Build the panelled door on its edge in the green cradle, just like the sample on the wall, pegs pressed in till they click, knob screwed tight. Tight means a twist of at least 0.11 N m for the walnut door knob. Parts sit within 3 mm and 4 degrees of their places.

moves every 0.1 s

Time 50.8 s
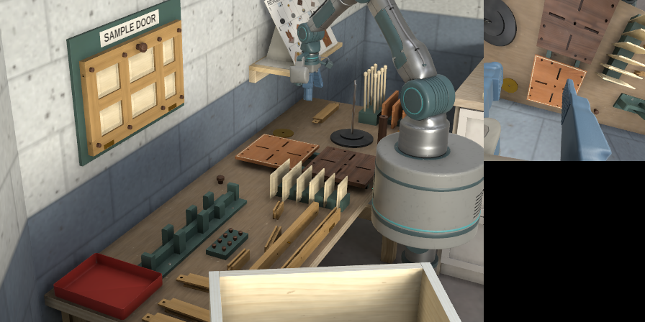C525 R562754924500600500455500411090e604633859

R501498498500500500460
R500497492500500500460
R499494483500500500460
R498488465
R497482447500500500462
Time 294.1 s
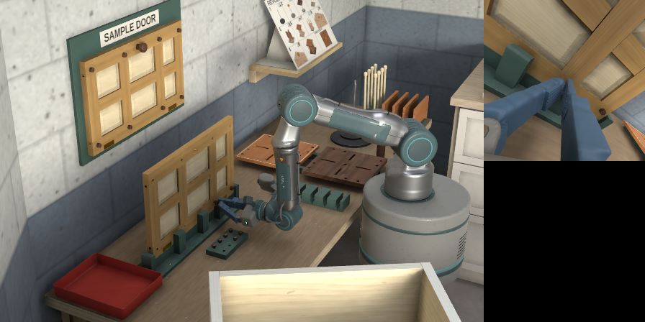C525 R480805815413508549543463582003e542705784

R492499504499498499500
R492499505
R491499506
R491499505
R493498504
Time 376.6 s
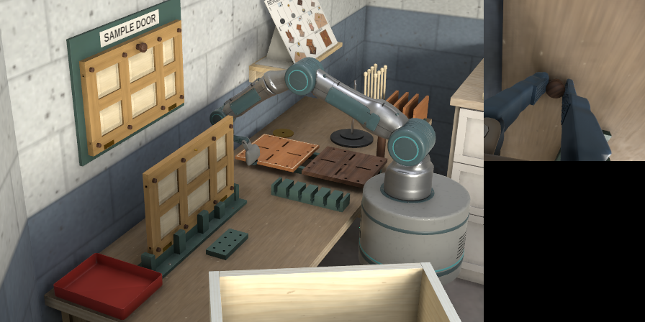C525 R483820887500600500588500453028e553705847

R501460499502497499500
R501451497505493498500
R501441495511485496500
R501435493515478494500
R501431492518475493500
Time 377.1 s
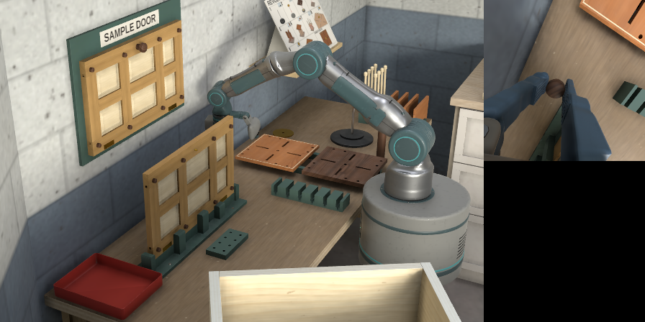C525 R483792885503598518597501476028e558688839

R501431492519474492500
R500431491520474492500
R499432489520474492500
R499433484520475492500
R500435479520475491500
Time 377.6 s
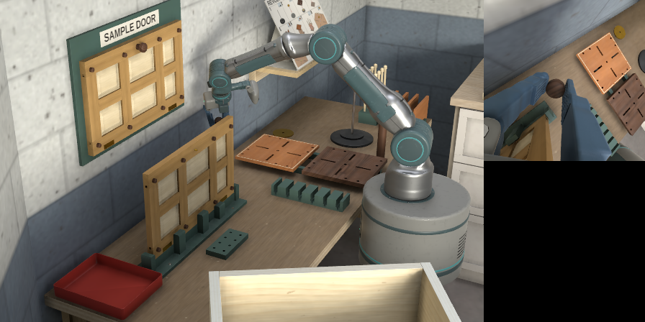C525 R483756879500586552597487521028e568670822

R499436475521476491500
R499437471522477491500
R499439469522477490500
R498441467522477490500
R498446463522477490500
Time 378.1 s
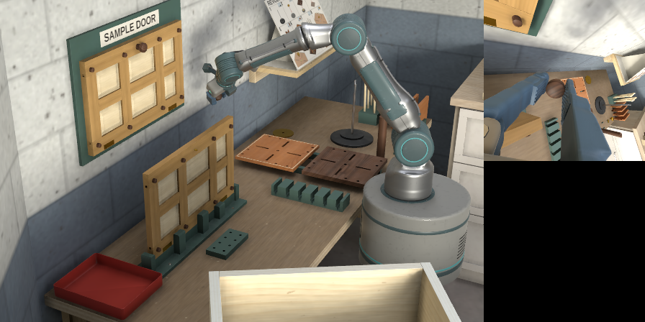C525 R482724862485561578576457549028e581658806

R498453457522477490500
R497463449523476489500
R496472443525476488500
R496478438526476488500
R496482436525477488500
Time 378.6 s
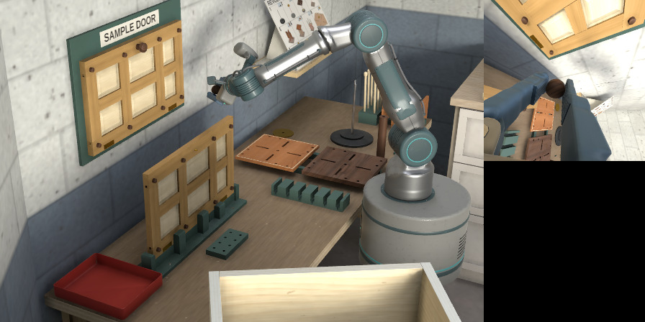C525 R479708833458529586540421547028e592652794

R497489438525477487500
R497499441526477486500
R497515447527478485500
R497530453528480484500
R497543460528481483500
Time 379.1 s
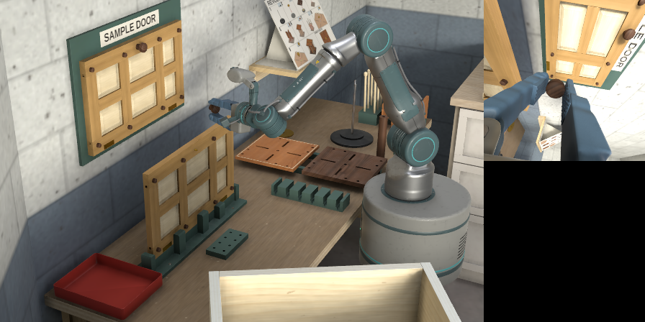C525 R477714804431505572502400509028e593653785

R498552463529482482500
R499556464529482482500
R498554466528483483500
R494543476522486486500
R491529487515490490500
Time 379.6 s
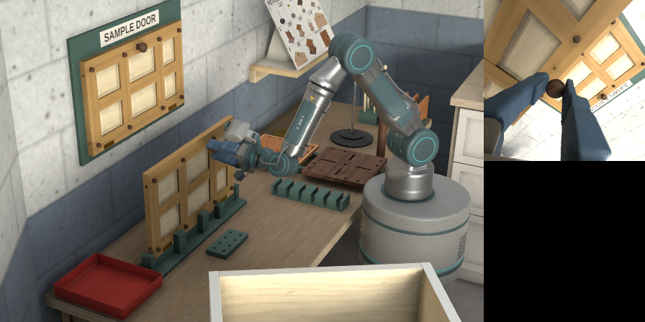C525 R474740787414498550479411460028e580662776

R490514498507495495500
R491504504
R495499504
hold
R501498501500500500500
hold
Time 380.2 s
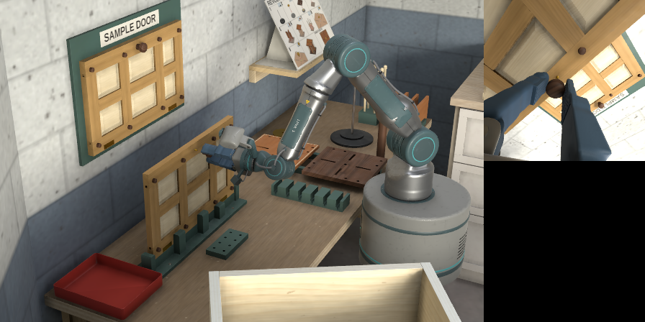C525 R470743787412499548477413456028e576665777

hold
R502499501
hold
hold
hold
hold
hold
R502498501
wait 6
R498499502
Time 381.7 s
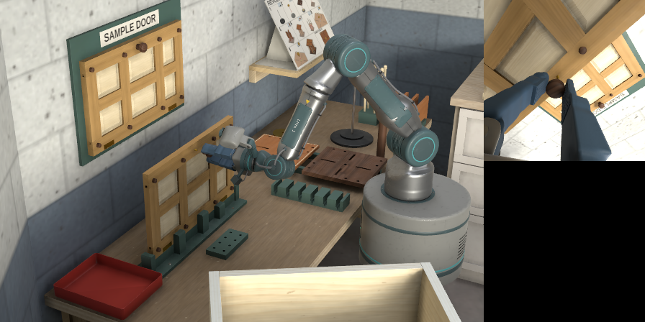C525 R471743788412499548477413456028e576665777

R495499504
R491499506
R490499506
R492499504
R495498503
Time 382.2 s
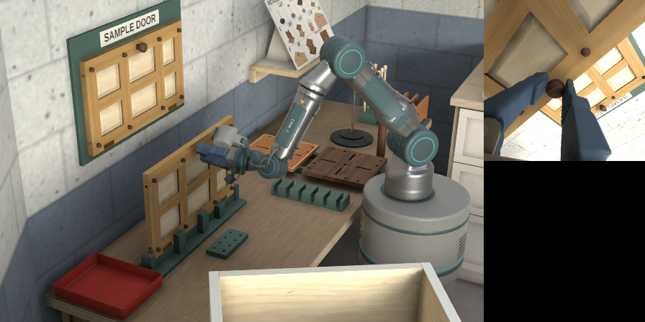C525 R466743790412499548477413456028e574666778

R495498504
R494498505
R495499504
R496498504497500502492
R500498504480501512500
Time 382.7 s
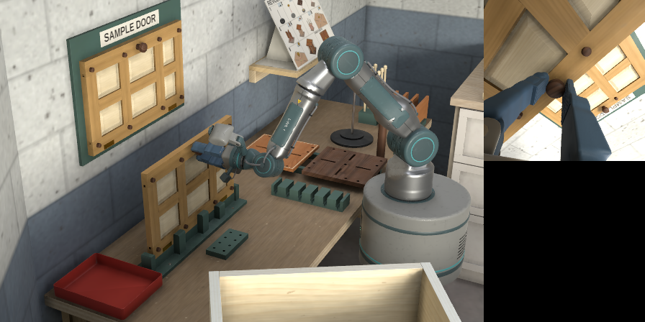C525 R462743792412499548480411460028e572667779

R503498505461501522500
R506498506451500526504
R506500506450500527500
R506501505450501527500
R505503505450501526500
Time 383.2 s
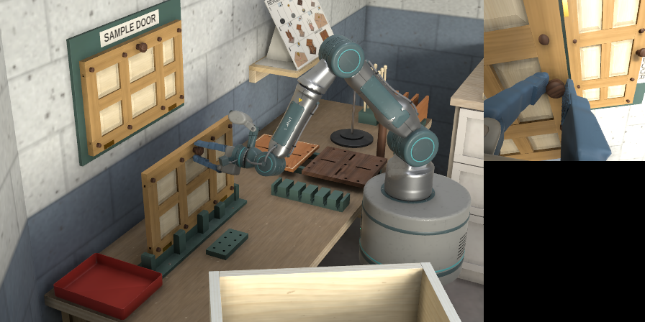C525 R465743795413499549526414544028e573666780

R505504504449501526500
R505505504449501526500
R504506502450501526500
R503506501450501527500
R502506500450500527500
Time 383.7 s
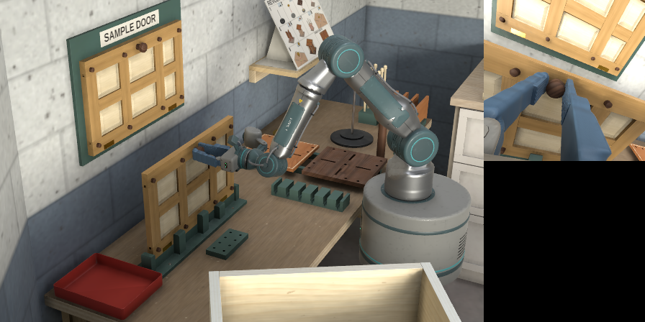C525 R466746796413501549549502587028e572666780

R501506499450500526500
R500506498449500526500
R499505497449500526500
R499504496450500526500
R498503495450500526500
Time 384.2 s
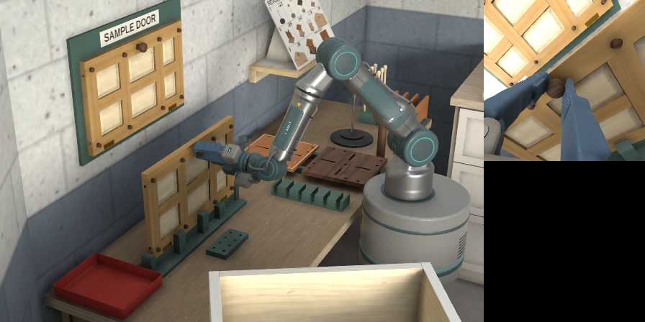C525 R465749794412501548524588542028e571668780

R498501494449500526500
R498500494449500526500
R499498494450500526500
R498497495450500526500
R498495495450500527500
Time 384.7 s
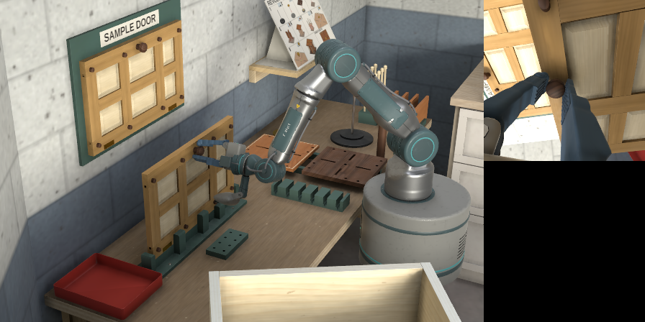C525 R463749791412501547477585453028e570669778

R499494496450499527500
R500493497451499527500
R500492498451500526500
R500491499450500527500
R501491500454500526500
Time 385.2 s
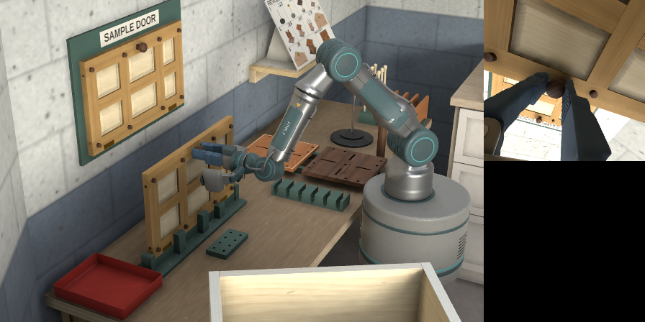C525 R463746790411500546454498411028e571668778

R502494500471500517500
hold
hold
hold
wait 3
R501498500499500501510
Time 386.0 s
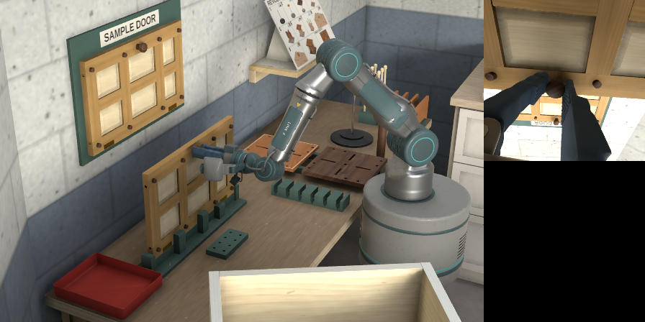C525 R463745790412499547455479413028e571668778

R500497499
hold
R501499500504500498500
R502502501522500488500
R502505501541500478500
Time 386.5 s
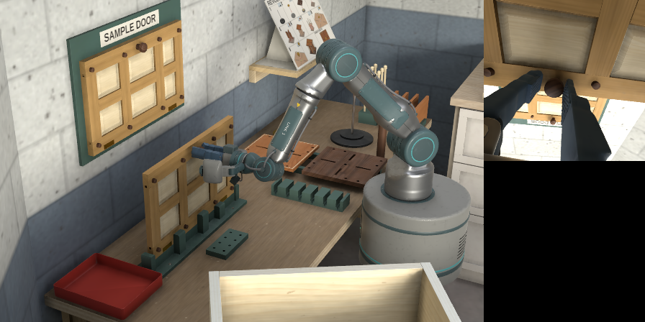C525 R462746789411499547454493412038e571669778

R502507502551499472500
R503507503553499471500
R504505505553500472500
R504504506553500472500
R504502507553500472500
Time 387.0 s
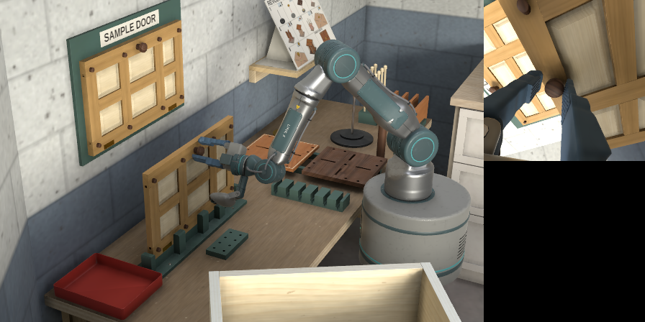C525 R463750791411501546477585453038e570669778

R505500507553500472500
R506499508553500472500
R506498508553500471500
R505496507553500472500
R504493506553500472500
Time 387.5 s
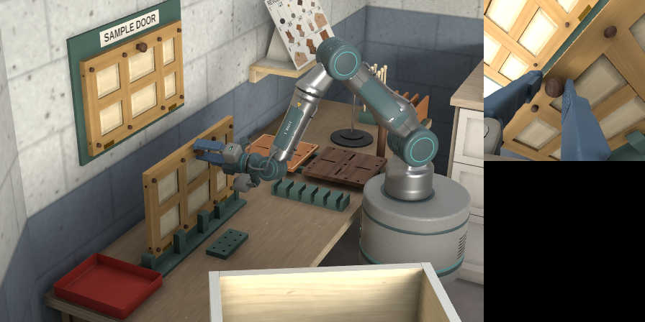C525 R465750795412503547527585546038e571668780

R504492505553500472500
R503491504553500472500
R502491502553500472500
R501490501553500472500
R501490499553500473500
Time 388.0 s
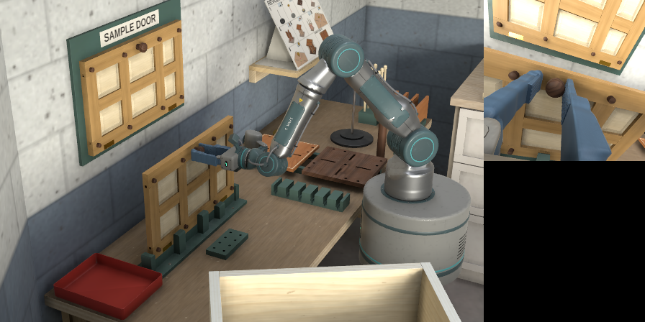C525 R466746796413502549549490587038e573666781

R501490498553500473500
R500492496553499472500
R498492495553499472500
R498494495553499472500
R498496494554500472500
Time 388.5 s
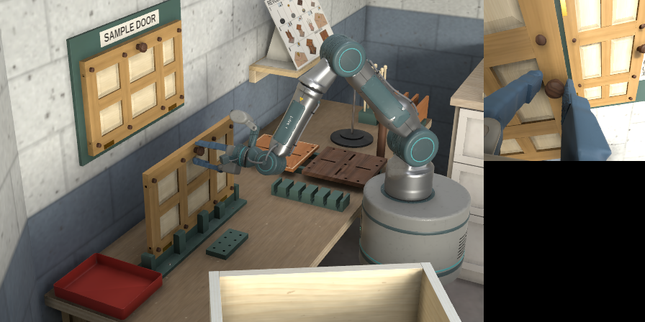C525 R465742794413500549518407531038e574666780

R498498494554500472500
R497499493553499472500
R498501494552499472500
R499502495549499474483
R500502497531499483500
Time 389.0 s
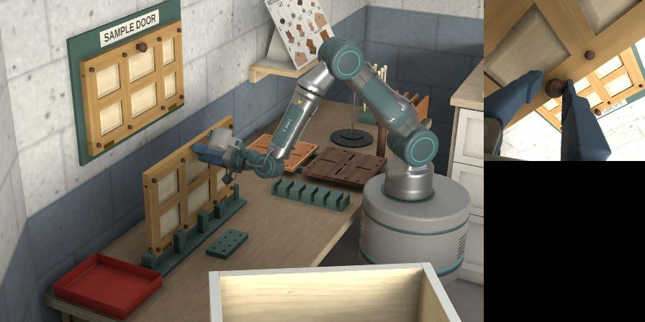C525 R463743791412498548470425441038e572667778

R501501500512500494500
hold
R502499501496500502500
R503497503477500511500
R504496505458500522500
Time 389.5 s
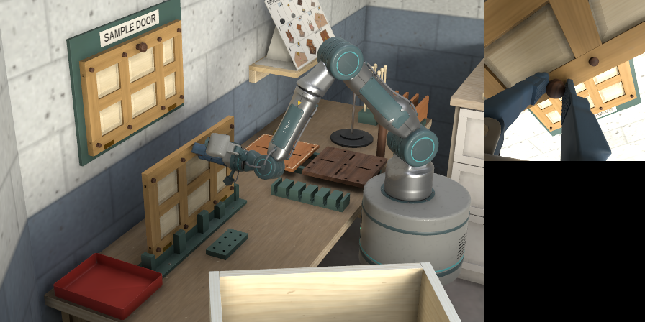C525 R463743791412498547471424442028e572667779

R505497507448501527500
R505498507447501528500
R505500507446501527500
R504502507446501527500
R504504506446501527500
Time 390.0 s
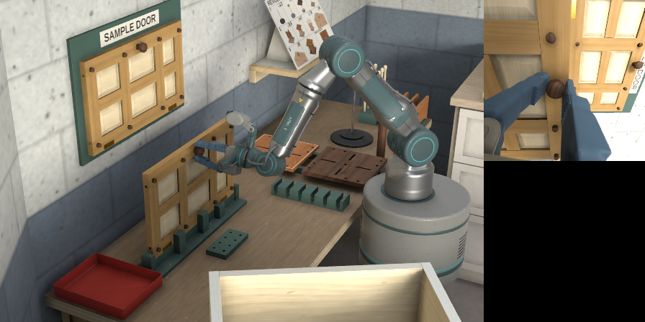C525 R465742794413498549520408533027e573666780

R504505505446500527500
R504506504446500527500
R503507503446500527500
R502507501447500528500
R501507500447500528500
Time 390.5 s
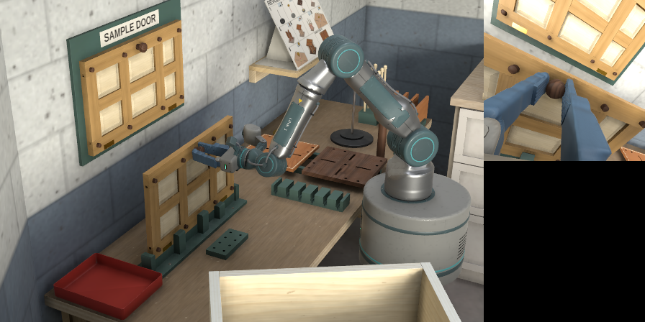C525 R466746796414501550550494586027e572667780

R500506498447499528500
R500506497447499528500
R499504496447499528500
R498503495447499528500
R498501495447499529500
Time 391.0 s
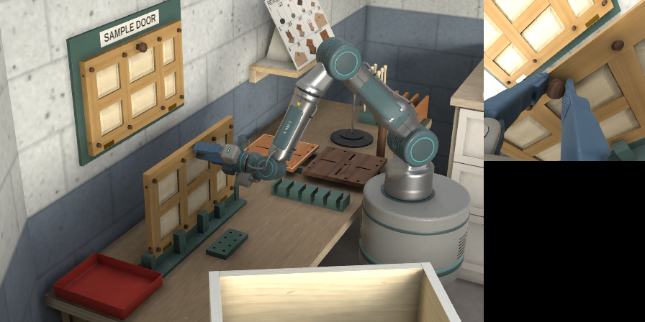C525 R465749794413503548527586543027e571668779

R498500494447500529500
R498498494447500529500
R498496494447500529500
R498494495447500529500
R499493496447500529500
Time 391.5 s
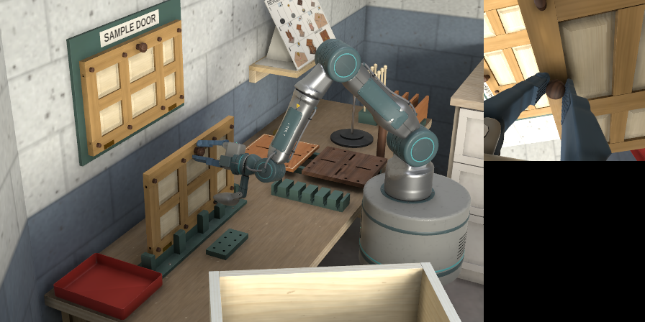C525 R463749791411502546476583450027e570669778

R499492497447500530500
R500491498447501530500
R501490499448501529500
R502490500451501527500
R502493501469501517500
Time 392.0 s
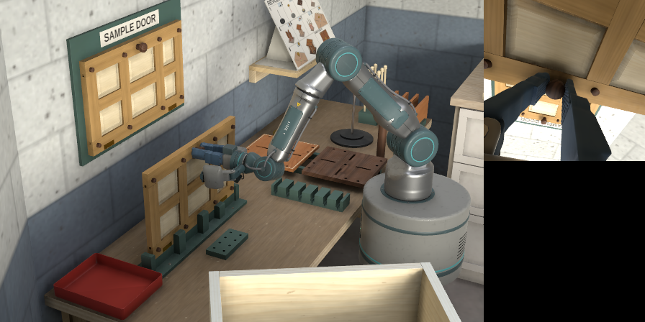C525 R462746790411500545455490411027e571668778

R502496501489501507500
hold
R501498501500501500500
hold
hold
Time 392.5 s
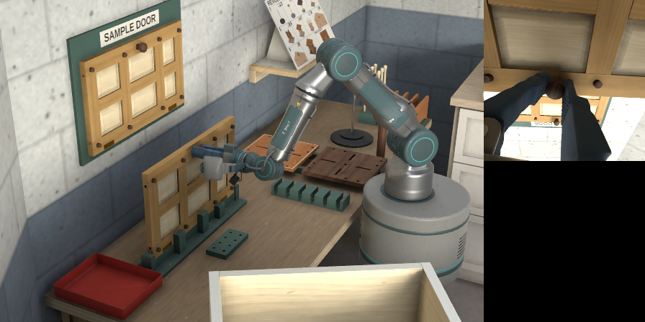C525 R462745790411499546456478413026e571668778

R502498499500501500511
hold
R501498499
R501499500504501498500
R501503500522500489500
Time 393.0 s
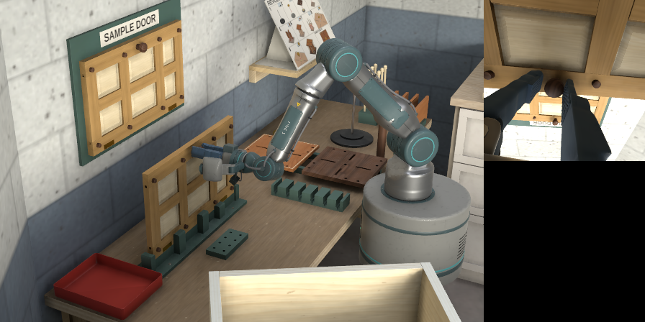C525 R462745790411499546454484412038e571668778

R502505500541500478500
R502507502551500472500
R503506503553500471500
R504505505553500472500
R505504506553500472500
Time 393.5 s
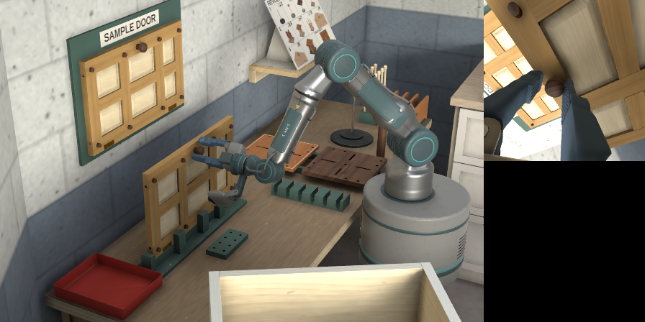C525 R463749791411501546472579445038e570669778

R505503507553500471500
R505501508553500471500
R505499508553500472500
R505497508553500472500
R505495507553500472500
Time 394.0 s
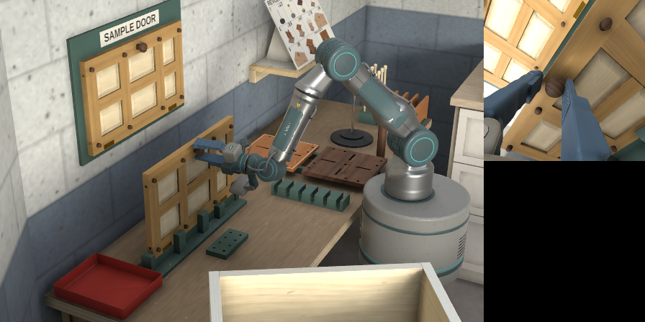C525 R465750794412502547522590537038e570668779

R505494506553500472500
R504493505553500472500
R503491504553500472500
R502490503553500472500
R502490501553500472500
